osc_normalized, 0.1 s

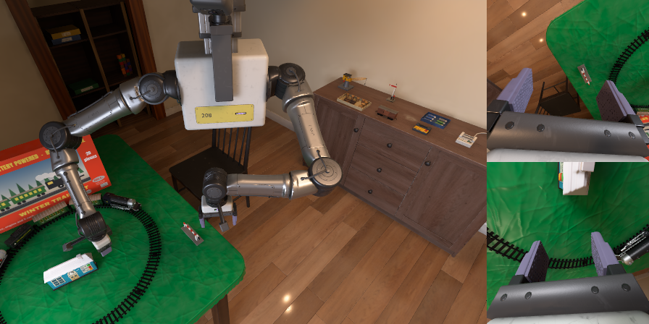R 294 -516 157, -17 -17 -97, -74 -62 25, 64. L 378 -45 363, 0 0 -100, 0 -100 0, 94. Base. Camera 991 -19 1151, -75 7 -66, 10 100 0

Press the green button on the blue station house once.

[0.053, -0.112, -0.017, -0.018, 0.037, -0.100, -0.35, 0.000, 0.000, 0.000, 0.000, 0.000, 0.000, -1.00, 0.000, 0.000, 0.000]
